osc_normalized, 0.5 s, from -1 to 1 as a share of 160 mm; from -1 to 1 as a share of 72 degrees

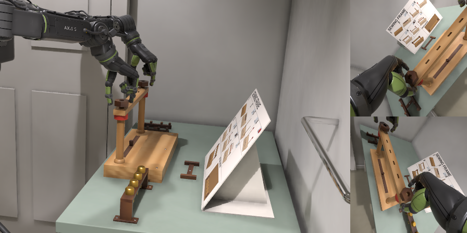R 528 -41 238, 0 0 -100, 69 73 0, 36, tips 15 11 124, 15 82 125, 6 44 74, -10 40 66, -21 39 59. L 522 287 238, -1 0 -100, -95 32 0, 37, tips 16 -11 124, 15 -82 125, 6 -44 75, -10 -40 66, -21 -39 60. Base. Camera 867 -1336 547, -13 96 -25, 99 15 7

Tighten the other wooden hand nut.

[0.000, -0.013, -0.003, -0.002, 0.000, 0.597, 0.25, 0.000, 0.000, 0.000, 0.000, 0.000, 0.000, 0.000, 0.000, 0.000, 0.000, 0.000, 0.000, 0.000, 0.000, 0.000, -0.007, -0.007, 0.002, 0.004, 0.004, 0.608, 0.23, 0.000, 0.000, 0.000, 0.000, 0.000, 0.000, 0.000, 0.000, 0.000, 0.000, 0.000, 0.000, 0.000, 0.000, 0.000, 0.000, 0.000, 0.000]
